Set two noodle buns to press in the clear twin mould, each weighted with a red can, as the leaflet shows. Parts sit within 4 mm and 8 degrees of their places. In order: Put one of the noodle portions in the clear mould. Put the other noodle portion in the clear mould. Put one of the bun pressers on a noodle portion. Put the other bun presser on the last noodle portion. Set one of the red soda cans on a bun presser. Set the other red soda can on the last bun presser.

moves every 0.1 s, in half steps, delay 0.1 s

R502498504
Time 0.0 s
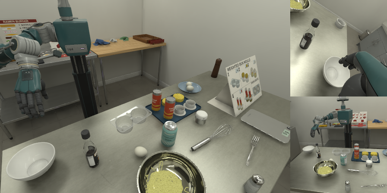C533 R403588367500600501534501406096t515488623i521606624m504606625r487607622l472604602e319564418

hold
Ri501500500r500489501l500498501
Ri502500500m501500500r500458494l502476507
Rm502500500r502437467l506446496
Rm502500500r503451448l507440468
Ri501500500r502479458l505464455
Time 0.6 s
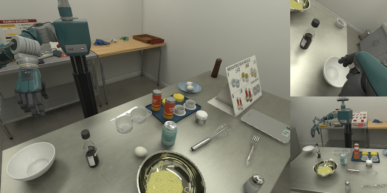C533 R403588367500600501534501406096t515488623i523605624m505606625r489548601l476560605e319564418

Rl501490466
hold
Ri500498501r500501495l500501494
R504494500501502497500t500505501i500492501m500495500
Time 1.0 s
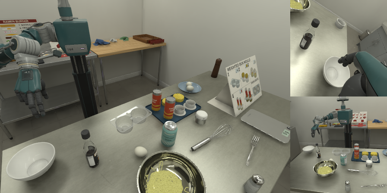C533 R403588367500600501534501406096t515488623i524605624m506606625r490539570l478538562e319564418

R512484497503504492500i500493501
R522466490507506486500t500504501i500495500m500495500
R534448484510510478500t500504501i500499500m500495500
R544436480512514473500t500506501i500499500m500498500
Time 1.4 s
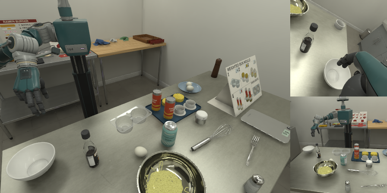C533 R406583365508600504531502405091t515493624i524597626m506601625r490540566l478539560e323562417

R547430478512516470500t500512502i500496501m500496501r500500498l501500498
R546428476513516467500t500501500i500499500m500499500r501500500l501500500
R546430476513516467500t500504501i500497501m500495500r500500499l500500499
R546430476513516467500t500494499i500503500m500501500r500500501l500500501
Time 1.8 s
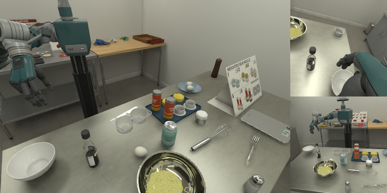C533 R417568360532594512521506402081t515500626i524595626m506597626r491540565l479539559e332558415

R547430478513516467500t500496499i500502499m500501500
R548430480513516467500i500502499
R548432480512516468500t500499499e541468498
R547432478512516468500
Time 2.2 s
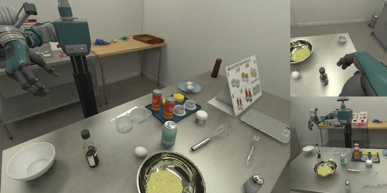C533 R428552354555582517511513402086t515496625i524597625m506597626r490540566l479539559e342552415

R547432478514516469500
R546434481514516469500
R546436481512516470500
R537448485509512476500
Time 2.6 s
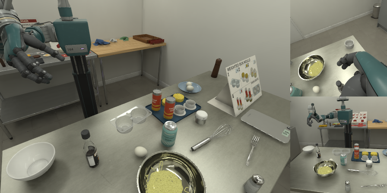C533 R439538349574565518504522403086t515496624i524597625m506597626r490540566l479539559e352545416

R525464493505508482500
R512480497502506490500
R504492500
hold
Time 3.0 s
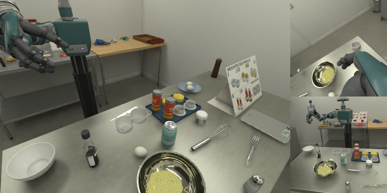C533 R444531347581556516501526403086t515496624i524597625m506597626r490540566l479539559e355542416

R503500505500500500500
hold
R500500504 B502503504
B508509515
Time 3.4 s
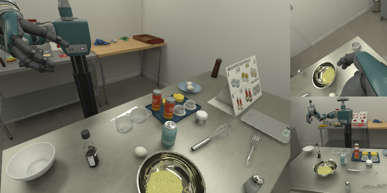C533 R444530347582556516501526403086t515496624i524597625m506597626r490540566l479539559e356542416

B517518530
B525528544
B531537556
R509500505 B535543565
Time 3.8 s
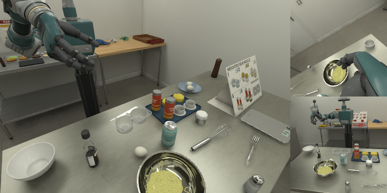C533 R472531350580556524511526404086t515496624i524597625m506597626r490540566l479539559e374542412

B538546571
B539547573
B538547572
B536545569
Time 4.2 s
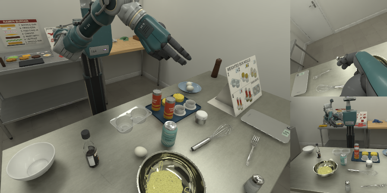C533 R541531371571556542533526409086t515496624i524597625m506597626r490540566l479539559e434542408

B533541562
B528534553
B522526541
B515516527
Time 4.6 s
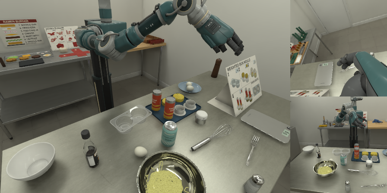C533 R583531396563556553548526416086t515496624i524597625m506597626r490540566l479539559e471542413

B507507512
hold
hold
hold
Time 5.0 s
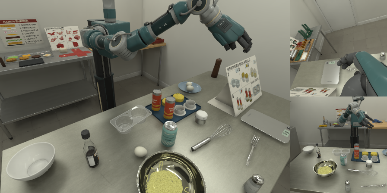C533 R587530399563556555549526417086t515496624i524597625m506597626r490540566l479539559e476542414

hold
hold
hold
hold
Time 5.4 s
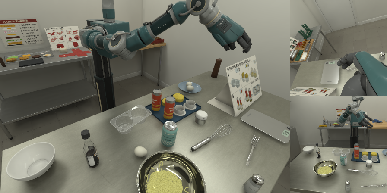C533 R588531399562556555550526417086t515496624i524597625m506597626r490540566l479539559e476542415

hold
hold
R497508512496496502500
R493520523491492504500
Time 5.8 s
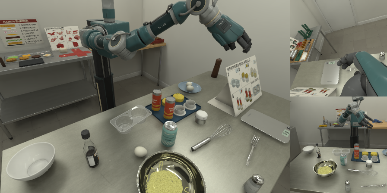C533 R587531399562557555550526417086t515496624i524597625m506597626r490540566l479539559e476543414

R486538537485488507500
R480552551480482509500
R478562561476478509500
R479566563474476510500
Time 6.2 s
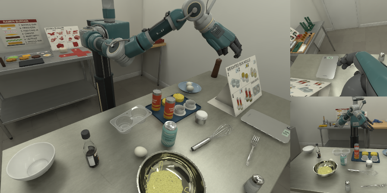C533 R584540407553566553557519420086t515496624i524597625m506597626r490540566l479539559e474549412

R478568566475476512500
R477568564475476512500
R478568566475476512500
R477568564473476513500e489524496
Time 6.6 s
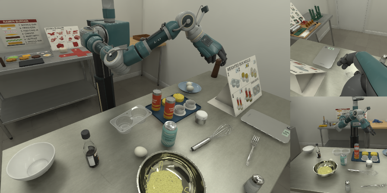C533 R578558421537581546571508430086t515496624i524597625m506597626r490540566l479539559e470560410

R477568564473476513500e489520496
R478568566475476512500
R478568566475476512500
R478568566475476512500
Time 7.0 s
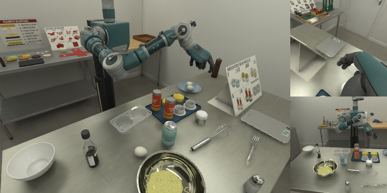C533 R572573434522592534582501443086t515496624i524597625m506597626r490540566l479539559e468565410

R476568566475476512500
R476570566475478512500
R476568566475478512500
R476568566475476512500
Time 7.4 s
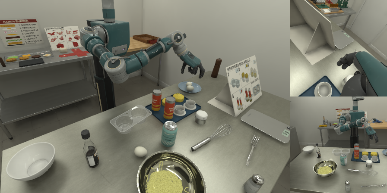C533 R566589447510598518590499457086t515496624i524597625m506597626r490540566l479539559e469570412

R477566564475476512500e513510514
R480560558476480511500e513506514
R484544543484486508500
R488530527489490505500
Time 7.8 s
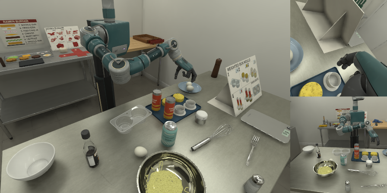C533 R562601458501600502596500471086t515496624i524597625m506597626r490540566l479539559e471572415

R493514514
hold
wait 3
R500500504
R501498506
